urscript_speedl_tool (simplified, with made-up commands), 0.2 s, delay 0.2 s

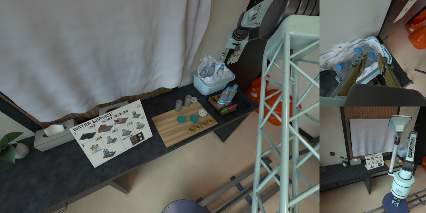R 554 550 980, 11 93 34, 95 -1 -30, 43. Base. Camera 819, 0 76 65, 100 0 0

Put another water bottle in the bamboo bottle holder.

speedl(in_tool([0.000, 0.000, 0.000, 0.00, 0.00, 0.00]), a=5)
rq_move(193)
set_base([0.000, 0.000, 0.00])
